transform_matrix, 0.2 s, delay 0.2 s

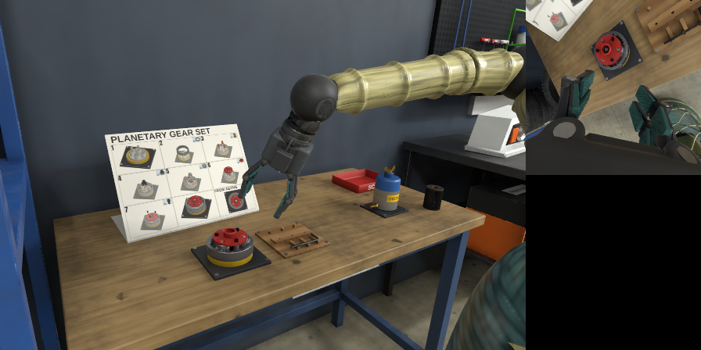R 621 -34 200, 37 18 -91, -71 -58 -40, 70. Base. Camera 66 376 473, 77 -56 -31, -58 -81 3
matrix: 0.605 -0.705 0.369 0.621 -0.791 -0.583 0.184 -0.034 0.086 -0.403 -0.911 0.200; gripper: 0.070
base: 0.000 0.000 0.000

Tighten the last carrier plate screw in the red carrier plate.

done
